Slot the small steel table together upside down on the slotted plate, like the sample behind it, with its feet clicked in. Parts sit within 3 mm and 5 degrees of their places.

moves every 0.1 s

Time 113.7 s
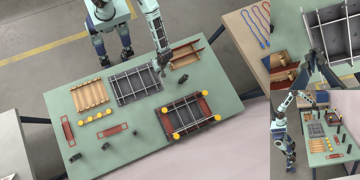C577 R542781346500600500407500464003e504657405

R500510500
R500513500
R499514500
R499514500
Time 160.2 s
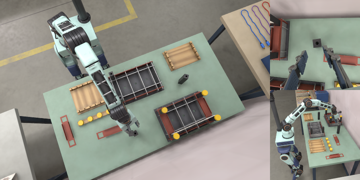C577 R498757247522593471419501442050e439662340

R510506478498517500500
R505503489499509500500
hold
hold
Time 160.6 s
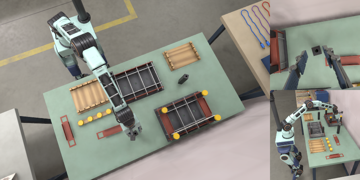C577 R500758243518593468412500452050e444669339

hold
R500507498499498500500
R500515496499497500500
R500525495500497500500
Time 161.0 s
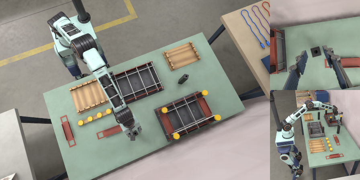C577 R500762242519593467414500449050e444670338

R501530496
R500527498500499500500
R500518499
R500509500
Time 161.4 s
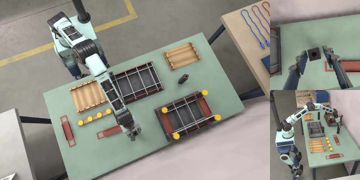C577 R500773241519593468415500448050e445675335

hold
hold
R499500500500500500460
R499500500500500500460
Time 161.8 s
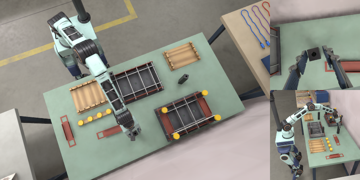C577 R499773241519593468415500448045e445676335

R500500500500500500460
R501500500500500500460
R500500500
hold
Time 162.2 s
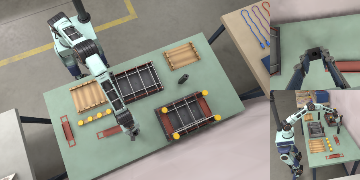C577 R500773241519593468415500448030e445676335

hold
hold
R500490500
R502479503
R507467513
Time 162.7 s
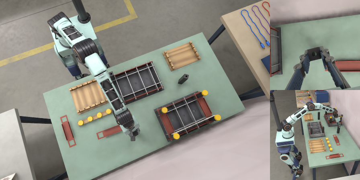C577 R500769241519593468415500448030e445674336

R513461525500501499500
R520462538500503500500
R524468547500503501500
R527475552500503500500
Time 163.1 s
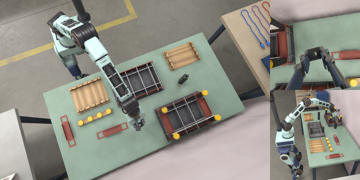C577 R508754256519593467413500450030e447661348

R528478553500503500500
R528482554500503500500
R529485556501504500500
R528488555501504501500
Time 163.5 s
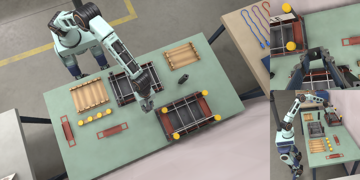C577 R521746280517592466411500455030e451654365

R528490555500503500500
R529493555500503500500
R529497556500503500500
R529504555500503500500
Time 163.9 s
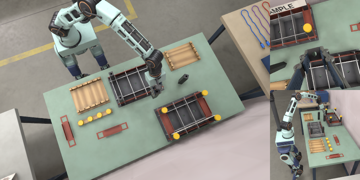C577 R534743304515592465409500460030e455652379

R527510553501503500500
R523518543501503500500e515512524
R516524529
R508526516
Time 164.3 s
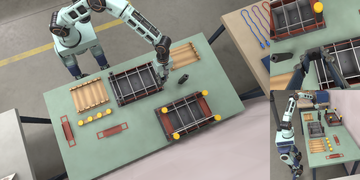C577 R544750323514593465407500463030e462657389

R502521506
R499511500
hold
hold
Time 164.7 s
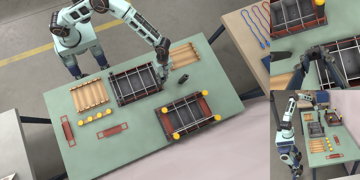C577 R545757324514593465407500463030e464659390

R500499501
hold
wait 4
R500501500
R500502499
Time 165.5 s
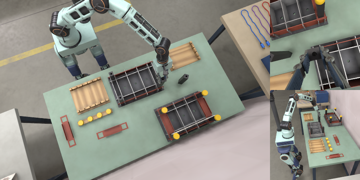C577 R545757324514593465407500463030e464660390

R500503499
R500504499
R500505500
R500504501
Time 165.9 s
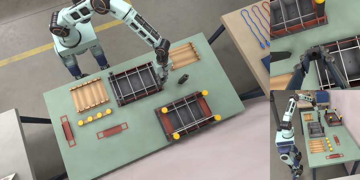C577 R545760324514593465407500463030e465660389

R499502501
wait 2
R500499500
R500500500
R500506500
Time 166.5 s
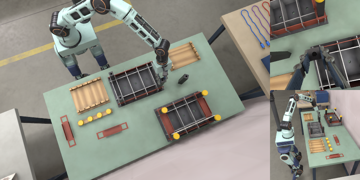C577 R545760324514593465407500463030e465661389

R500513500
R500517500
R500517500
R499514500
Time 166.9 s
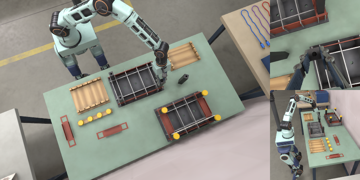C577 R545767324514593465407500463030e467664389

R499511500
R500507500
R500504501
hold
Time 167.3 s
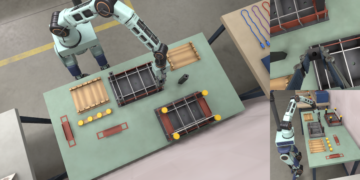C577 R545771324514593465407500463030e468665389

hold
hold
R500500500500501500516
hold
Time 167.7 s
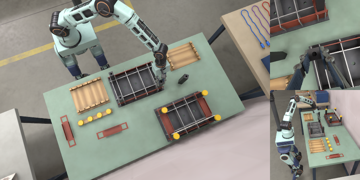C577 R545771324514593465407500464030e468665389

R500500500500500500500
hold
R500499500
R500490500
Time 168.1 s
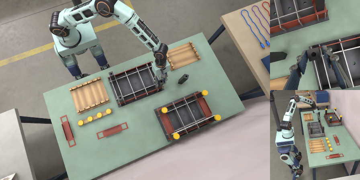C577 R545771324514593465407500464046e468665389

R500479500500500500504
R501469500500499500500
R505466501499496500500
R519473505498488499500
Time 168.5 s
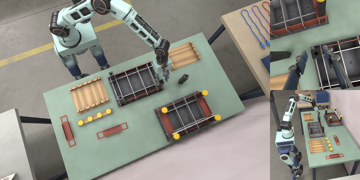C577 R546759324515592464408500461050e465660389

R535484509496478498500
R549493512495469496500
R557499514495463495500
R558504515495462494500
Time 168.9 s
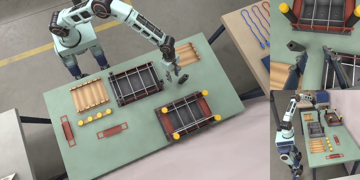C577 R566755329534589469433500426050e466663384

R553508514496465493500
R541508511498473494500
R527506507499482496500
R513503504500491497500
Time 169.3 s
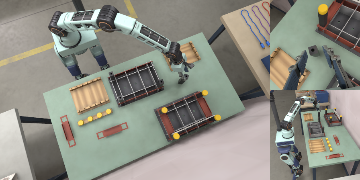C577 R584758334549585483468499405050e469673373

R504501501
hold
R500501500
hold
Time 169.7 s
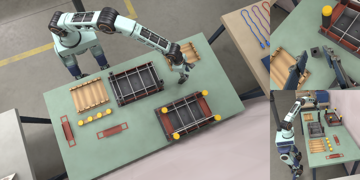C577 R585758334551585484470500404050e469673372

hold
R503507500
R506514500
R507525500500501500500
